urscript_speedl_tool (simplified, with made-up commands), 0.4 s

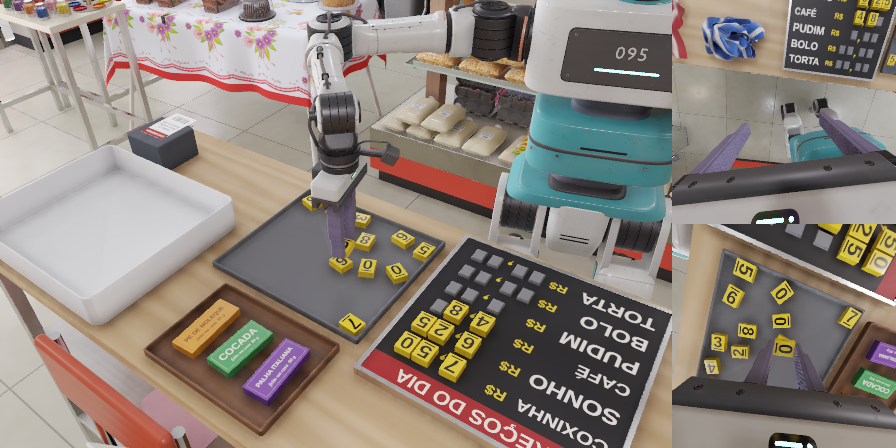R -16 656 788, 0 100 0, -40 0 -91, 35. L 576 415 748, 0 100 0, -93 0 36, 128. Base. Camera 1573, -3 61 79, 100 5 0

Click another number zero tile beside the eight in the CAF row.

right: speedl(in_tool([0.279, 0.056, 0.002, 0.01, 0.00, 0.33]), a=5)
right: rq_move(205)
left: speedl(in_tool([0.000, 0.000, 0.000, 0.00, 0.00, 0.00]), a=5)
left: rq_move(0)
set_base([0.000, 0.000, 0.000])
